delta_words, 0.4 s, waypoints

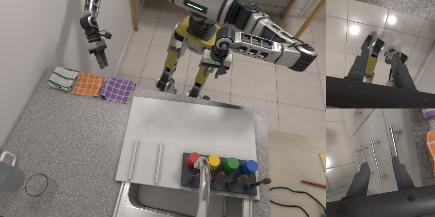R -277 868 695, 26 76 -60, -16 -58 -80, 39. L 231 744 557, 0 100 0, -98 0 20, 39. Base. Camera 1011, 3 89 46, 100 -3 0

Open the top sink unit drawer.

R left 24 down 42 near 35 tipnear 18 tipleft 4 close 3 L right 0 B500500500
